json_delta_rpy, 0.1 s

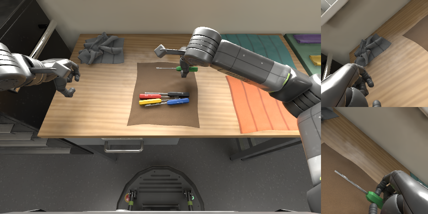R 540 -86 820, 1 0 -100, 100 -1 1, 6, tips 18 32 106, 18 61 107, 7 45 63, -10 42 56, -22 42 51. L 433 282 863, 0 0 -100, -100 2 0, 16, tips 17 -25 107, 17 -69 108, 6 -43 74, -10 -40 66, -22 -40 59. Base. Head 0 52. Camera 146 1 1247, 48 0 -88, 0 -100 0

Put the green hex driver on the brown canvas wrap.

{"right": {"position": {"x": -19.5, "y": 5.5, "z": -0.4}, "rotation": {"roll": 0.0, "pitch": 0.0, "yaw": 0.2}, "grip": 0.00}}
